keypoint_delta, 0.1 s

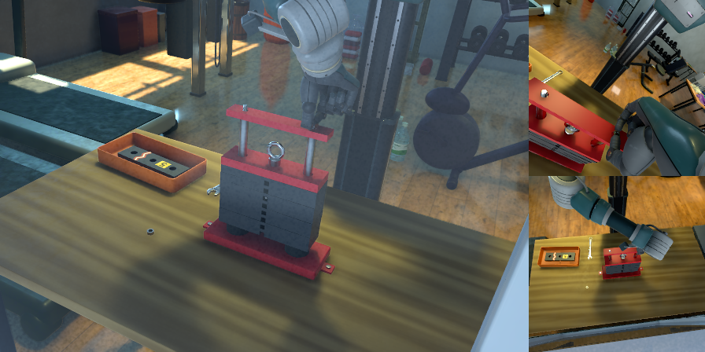R 109 317 732, 0 100 0, 49 0 87, 2, tips 19 34 105, 19 58 108, 6 45 63, -10 43 56, -22 42 51. Base. Camera 1395, 4 49 87, 100 -7 0

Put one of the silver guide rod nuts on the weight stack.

R499501499497501510505501490t501505498i501491495m500499501r500500500l500500500 B500500500
